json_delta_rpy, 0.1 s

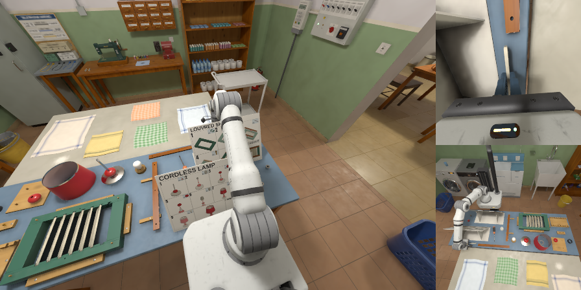R 671 -103 46, -29 0 -96, 96 0 -29, 7. Base. Camera -2 125 772, 63 -21 -75, -32 -95 0

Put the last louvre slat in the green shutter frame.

{"arm": {"grip": 0.00}}
